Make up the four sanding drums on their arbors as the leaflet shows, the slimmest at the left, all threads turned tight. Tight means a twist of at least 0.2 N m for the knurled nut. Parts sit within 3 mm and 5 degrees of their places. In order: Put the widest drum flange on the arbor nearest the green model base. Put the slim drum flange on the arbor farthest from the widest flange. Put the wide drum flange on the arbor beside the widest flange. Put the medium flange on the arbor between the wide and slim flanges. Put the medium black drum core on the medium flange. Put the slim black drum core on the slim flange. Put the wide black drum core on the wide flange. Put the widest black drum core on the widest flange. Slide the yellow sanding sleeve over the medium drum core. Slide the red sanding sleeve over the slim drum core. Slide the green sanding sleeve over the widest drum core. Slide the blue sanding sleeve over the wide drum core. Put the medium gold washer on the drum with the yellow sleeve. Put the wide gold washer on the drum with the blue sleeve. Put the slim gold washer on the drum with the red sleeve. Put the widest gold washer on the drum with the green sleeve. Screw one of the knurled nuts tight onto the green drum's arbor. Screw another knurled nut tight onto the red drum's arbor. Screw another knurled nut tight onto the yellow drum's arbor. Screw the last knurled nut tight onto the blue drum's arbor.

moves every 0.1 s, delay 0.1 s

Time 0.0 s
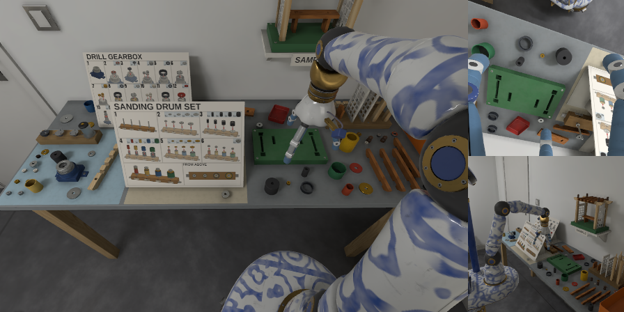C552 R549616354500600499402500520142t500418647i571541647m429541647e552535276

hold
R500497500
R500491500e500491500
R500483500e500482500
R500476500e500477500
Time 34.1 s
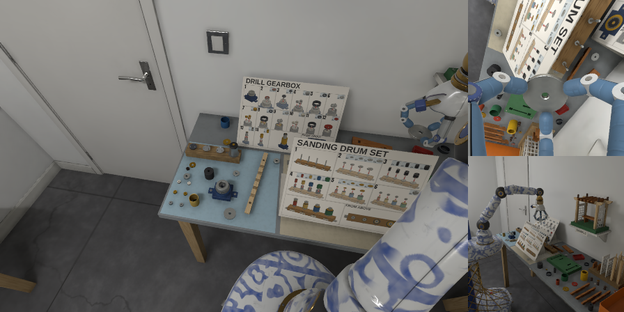C552 R624609358501600504523496597047t500467635i526515633m473516633e577546289

B500469499
B500473500
B499477500
B499481500
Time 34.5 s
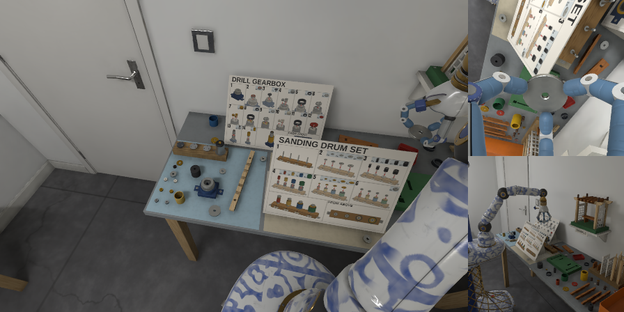C552 R624609357501600504523496597047t500467635i526515633m473516633e576546289

B500485499
B500489500
B500494500
B501497500
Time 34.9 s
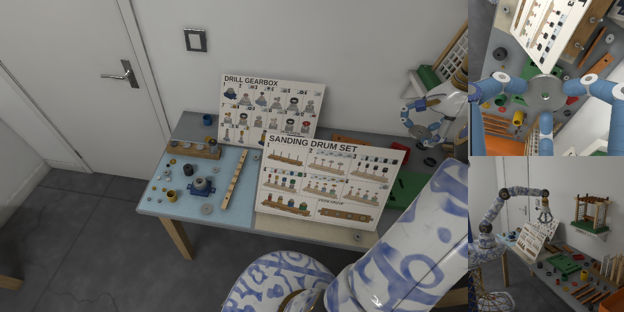C552 R624609357501600504523496597047t500467635i526515633m473516633e576546289

B507493500
B516484500
B525476500
B528474500
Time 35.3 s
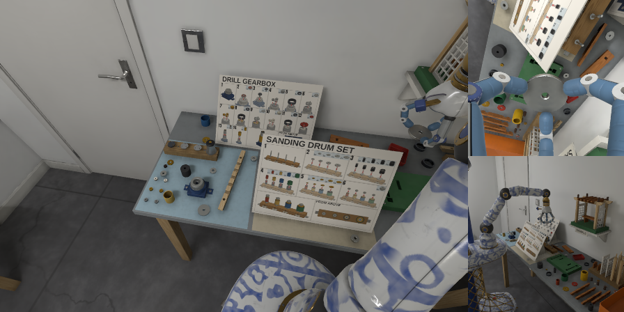C552 R624609358501600504523495597047t500467635i526515633m473516633e578546291

B524477500
B515485500
hold
hold
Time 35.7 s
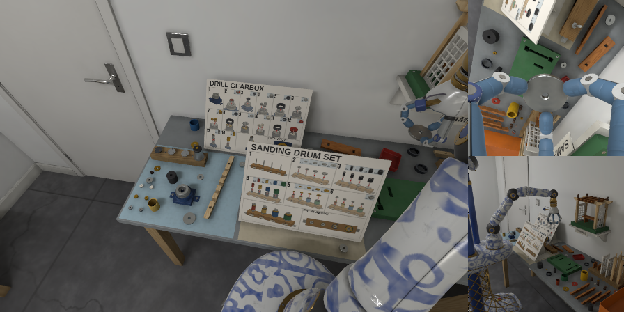C552 R624609357501600504523496597047t500467635i526515633m473516633e575546289

hold
hold
hold
hold
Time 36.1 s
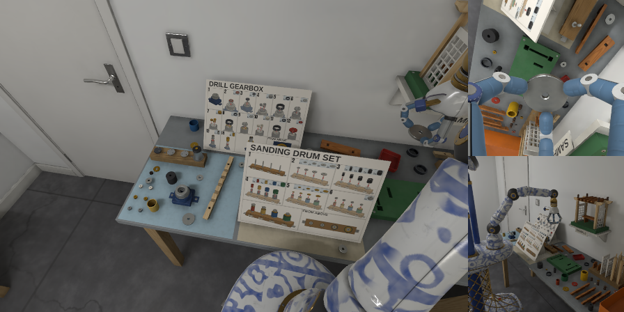C552 R624609357501600504523496597047t500467635i526515633m473516633e575546289

R493506507
R487514516
R479522525
R474527531
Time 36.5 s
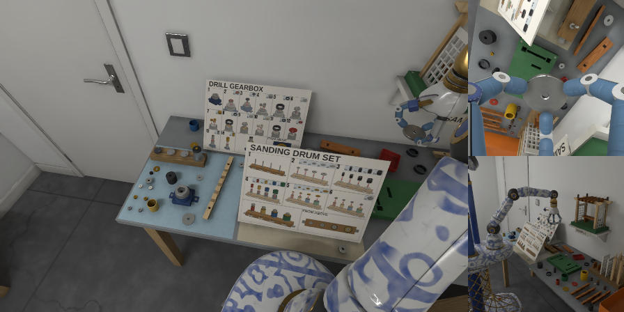C552 R621613362501600504523496597047t500467635i526515633m473516633e575548292

R472529534
R472530535
R472531533
R474532530
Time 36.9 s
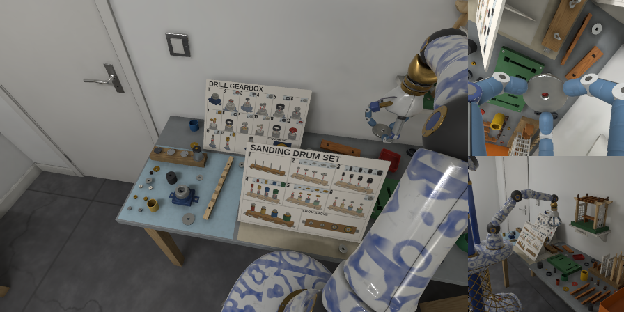C552 R609626376501600504523496597047t500467635i526515633m473516633e573553302

R481531521
R488530512
R493536504
R494541499
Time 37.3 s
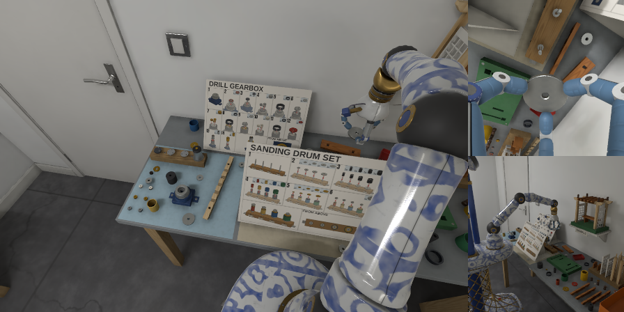C552 R602639384501600504523496597047t500468635i527515633m473516633e572558308

R495537497
R496527497
R497514498
hold
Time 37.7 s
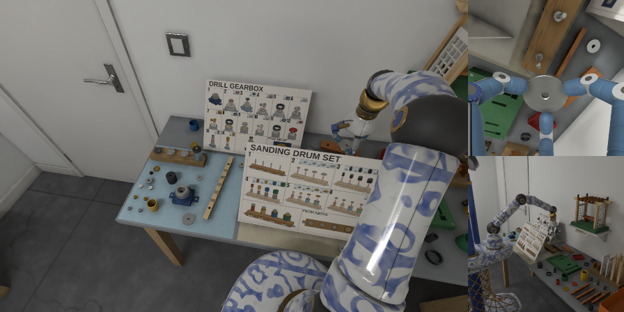C552 R600653383501600504523496597047t500468635i527515633m473516633e573560310

hold
hold
R501500500
hold
hold
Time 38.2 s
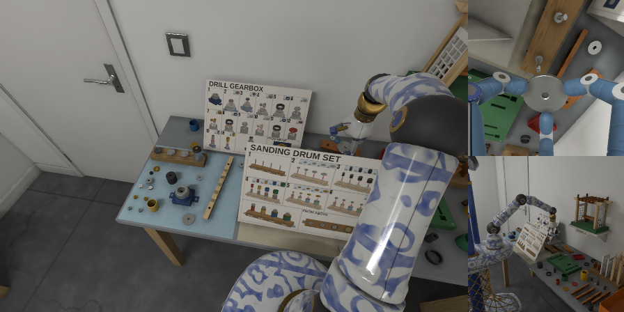C552 R600654383501600504523496597047t500468635i527515633m473516633e573559310

R501500499
hold
R501500500
hold
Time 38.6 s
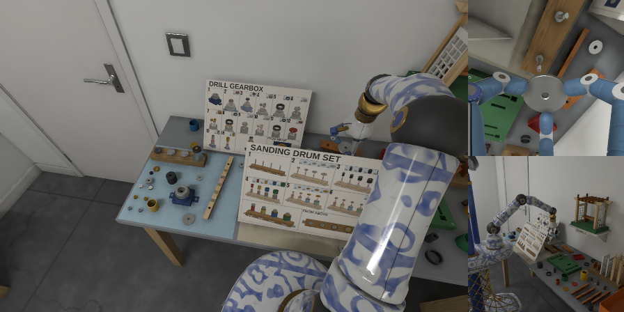C552 R600654382501600504523496597047t500468635i527515633m473516633e573560310

hold
R500511496
R500524494
R500532494
R500533496501500501500
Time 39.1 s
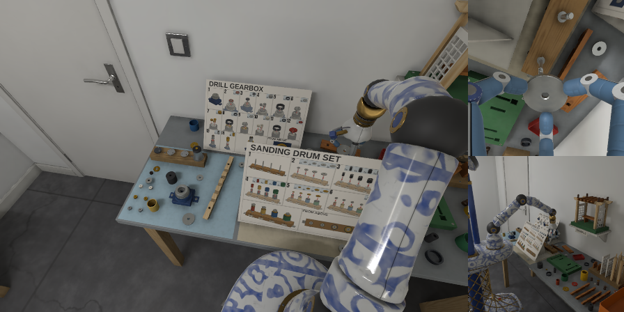C552 R600661381501600504523496597047t500468635i527515633m473516633e574561311

R500526498
R500516500m504496498
R500512500
R500512500
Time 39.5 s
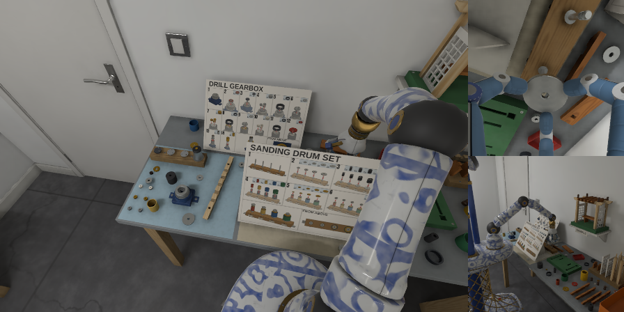C552 R600670380500600505524495597047t500467635i526515633m473516633e576565313

R499519500
R499524500
R500526500
R500525500i497498499m505498498
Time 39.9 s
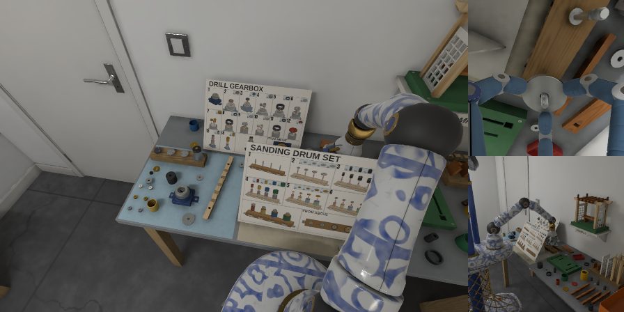C552 R600679380500600505523495597047t500467635i526515633m473515633e577569316

R500519500
R499512500
R499506500
hold
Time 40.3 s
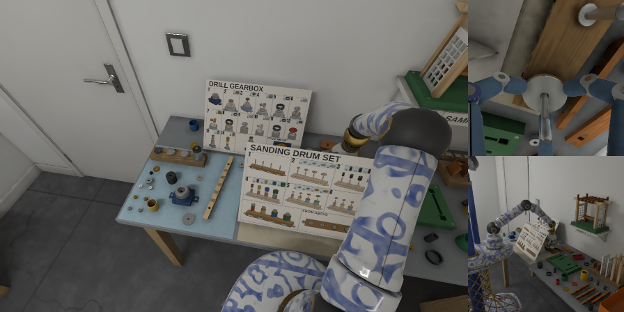C552 R600686380500600505523495597047t500467635i526515633m473515633e578572318

hold
Rt500503499i498498499m504498499
Rt500501500i499499500m501499500
Rt500499501i501500500m499500500
Ri501501500m499501500
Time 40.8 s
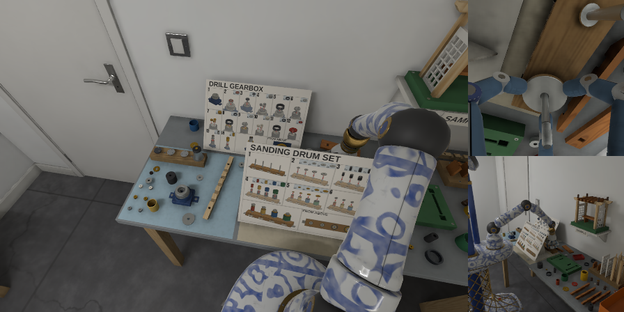C552 R600686380501600505523495597047t500467635i526515633m472515634e578572318

Rt500498503i502502501m498501501
Rt500496505i503502502m498502503
Rt500493507i507504508m494504508
Rt500492506i507504509m493504509
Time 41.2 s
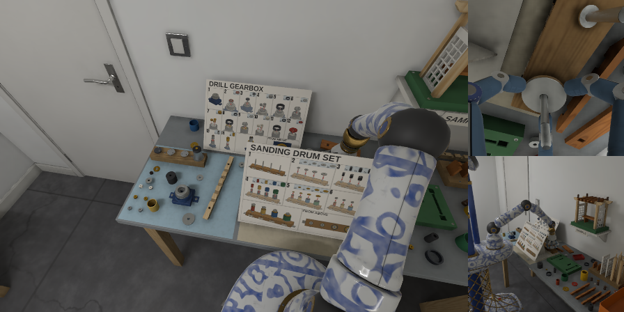C552 R600686380500600505523495597054t500463639i528517634m470517635e578572318

Rt500495504m496503506
Rt500499501m499501502
Rt500502499
hold
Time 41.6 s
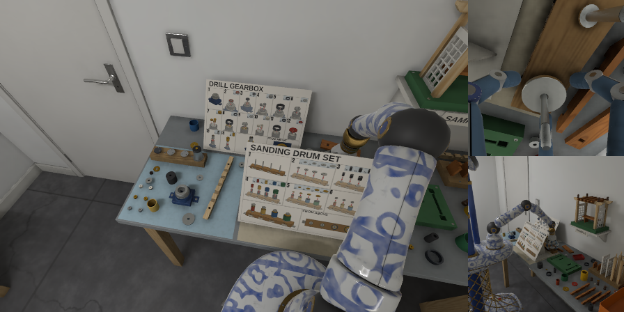C552 R600686380500600505524495597067t500458644i535520643m464520643e578572318

R500499500t500502498
R500493500t500500499
R500485500
R500474500
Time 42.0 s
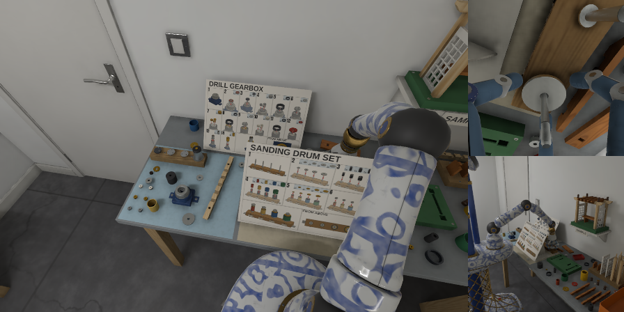C552 R600684380500600505524495597065t500460642i535520643m464520643e577570317

R501466500
R500461500
R500461500
R500468500
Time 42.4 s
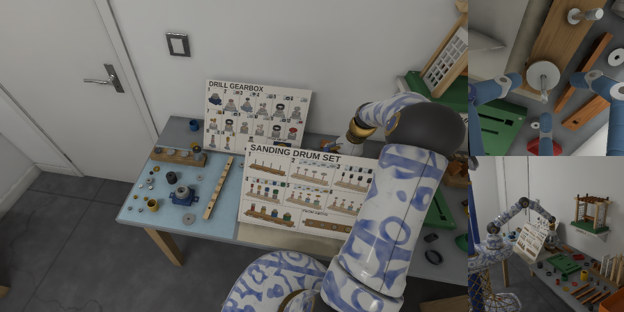C552 R600670380501600505524495597065t500459642i535520643m464520643e575563312

R500478500499500500500
R500488500
hold
hold
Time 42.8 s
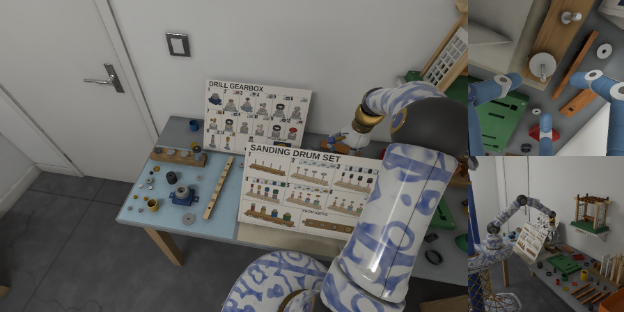C552 R600662380501600505523495597065t500459642i535520643m464520643e574561310

hold
R488499503500499500500t500505496i495497494m505497494
R474497507500497499500t500511491i491494490m510494490
R459495512500496499500t500512491i490494491m510494491
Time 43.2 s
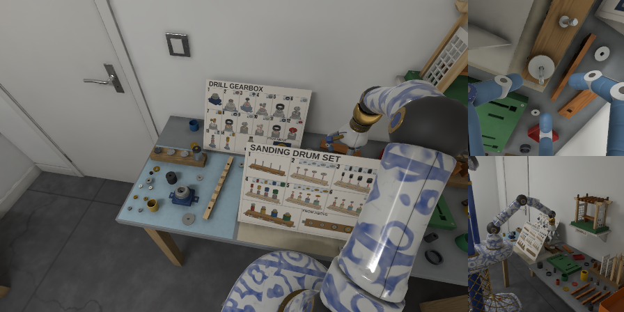C552 R595661382501600504522495598054t500465638i530517638m470517638e572560311

R450494515499496500500t500507498i497498500m503498500
R446494516499495500500t500493504i501501498m499501498
R444495516499495500500t500495501i498499499m502499499
R445494515500495500500t500498496i499500497m501500497
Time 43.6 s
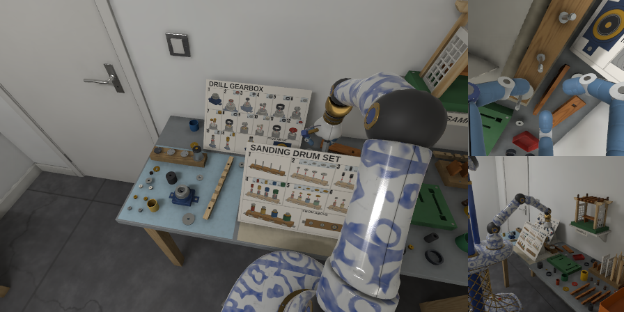C552 R573659388501600503515497599047t500466637i526515634m474515634e562560314

R445494515500495501500t500505495i498499499m503499499
R445494515499495501500t500506498
R446494516499494500500m501499500
R445494516500494500500t500502500
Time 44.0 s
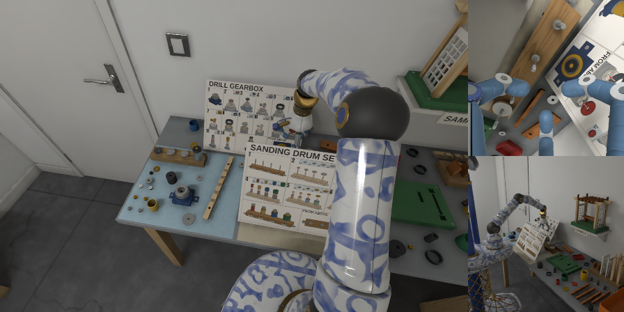C552 R550657394501600502507498600040t500472633i524514633m476514633e552562318

R445494515500495500500
R445495515500495500500
R444496514500495501500
R444499509500495501500
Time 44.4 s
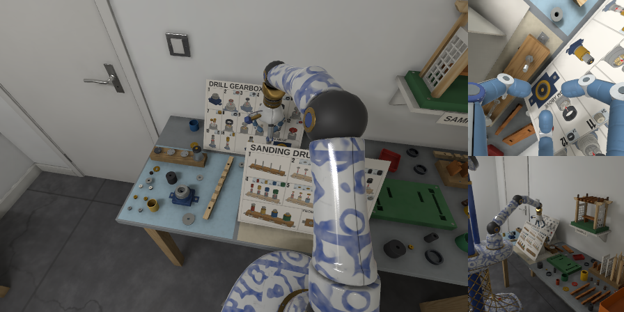C552 R527654400501600502500498600040t500472633i524514633m476514633e541568323

R444502502500495500500
R444507494500494500500
R447511486500495501500
R450515479500495501500
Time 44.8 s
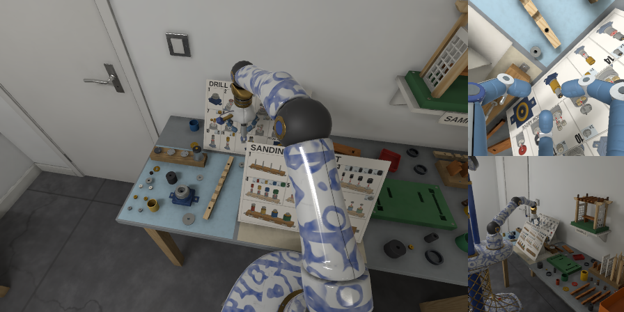C552 R503657398501600501492499600040t500472633i524514633m476514633e530572324

R452517475500495500500
R453518473500495500500
R454519473499495501500
R455518473499495501500
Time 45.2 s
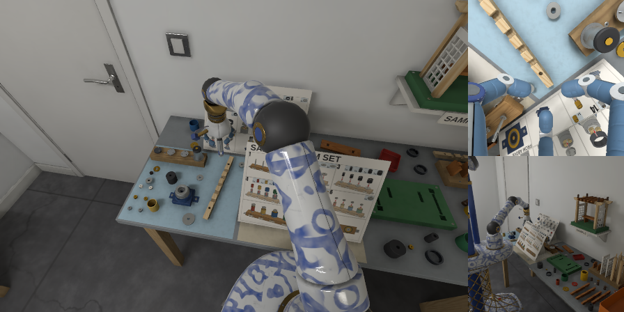C552 R483665387501600501485499599040t500472633i524514633m476514633e521572321

R456518474500495501500e481505496
R464514479500496500500
R474510485500497500500
R486505491
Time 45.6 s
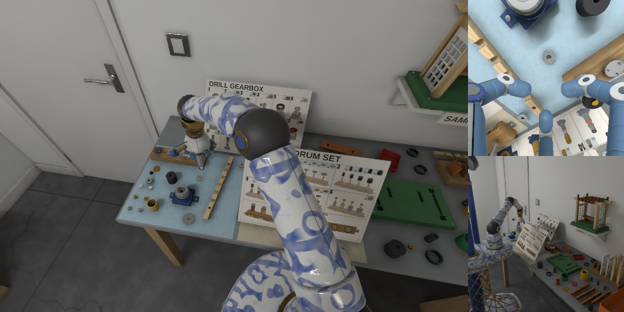C552 R468671378501600501479500598040t500472633i524514633m476514633e513574319

R496502497500499501500
hold
hold
hold
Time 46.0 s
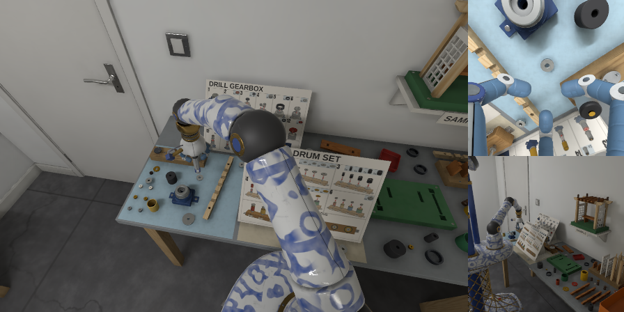C552 R467672377500600501478499598040t500472633i524514633m476514633e513574319

hold
R500499500
hold
R499499500
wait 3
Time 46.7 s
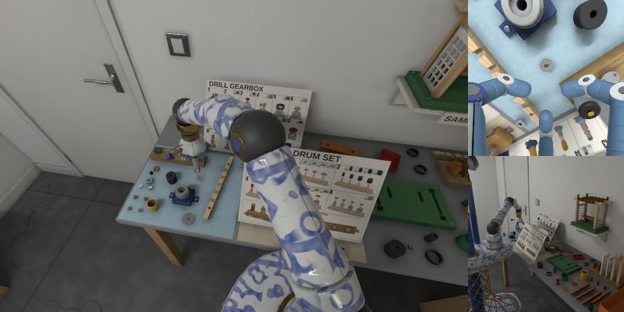C552 R467671377500600501478499598040t500472633i524514633m476514633e513574319

R500513500499500500500
R500527500
R500541501
R500545500
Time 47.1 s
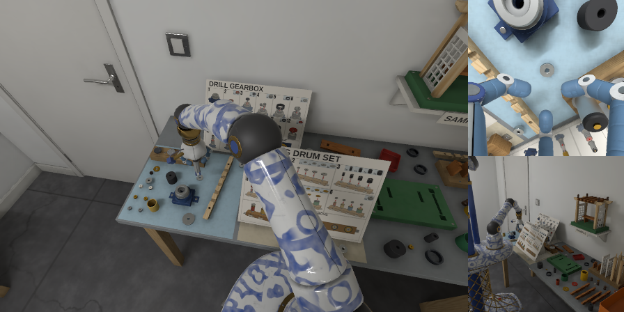C552 R467681377500600499478501598040t500472633i524514633m476514633e511580322

R500543500
R500534500
R500523500
R500515499
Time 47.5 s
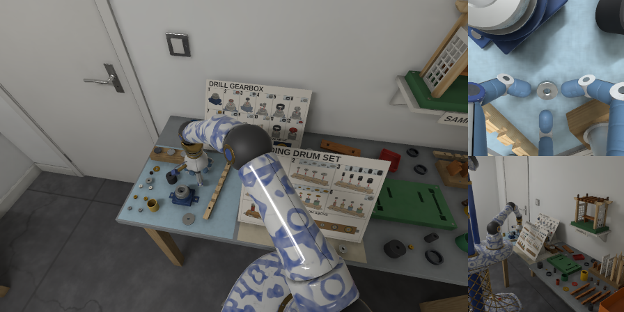C552 R467696377500600499478501598040t500472633i524514633m476514633e509588325

R500507499
R500502500
hold
hold
R500501500
R500502500
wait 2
Rt500505500i496498500m504498500
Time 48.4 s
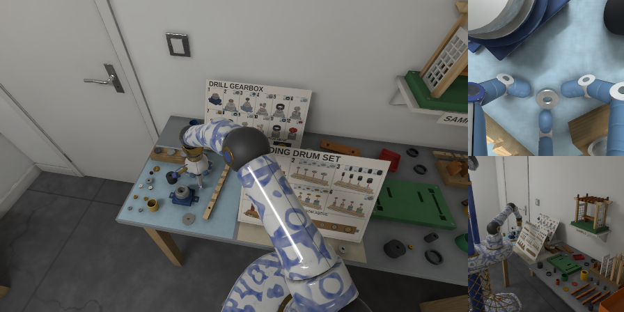C552 R467698377500600500478500598040t500472632i524514632m476513632e509590325

R500503500
Ri496498500m504498500
Rt500502501i496498501m504498501
Rt500502501i497498501m504498501
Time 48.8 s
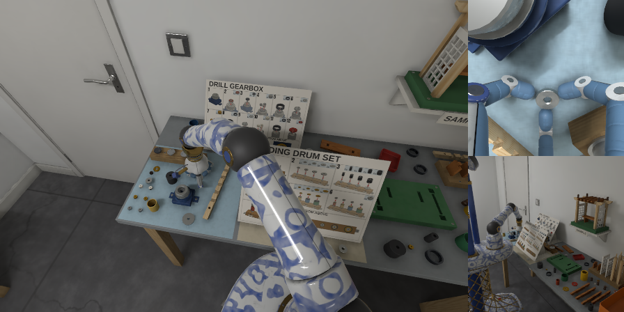C552 R467698377500600500478500598030t500477632i520512632m480511632e508590325

Rt500502501i496498501m504498501
Rt500503500i496498500m502499500
Rt500504500i501500500m499501500
Rt500504500i501501500
